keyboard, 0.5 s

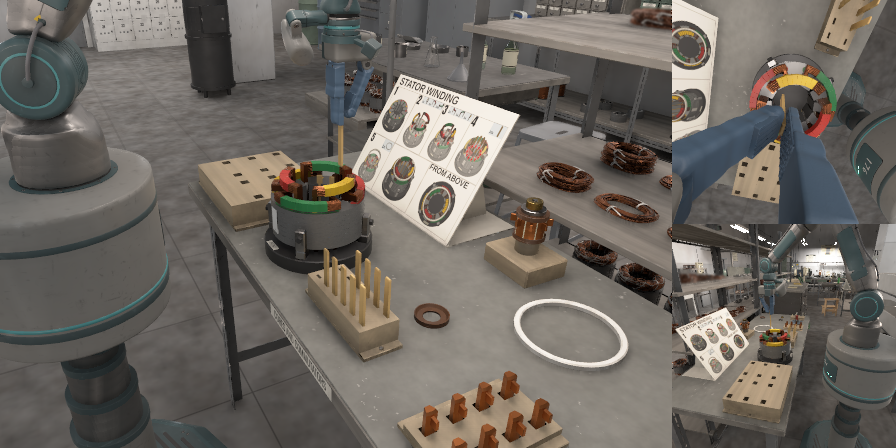R 8 285 973, -1 100 -1, -88 -2 -48, 3. Base. Camera 567, 0 46 89, 100 0 0

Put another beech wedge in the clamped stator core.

> f53 w26 x3
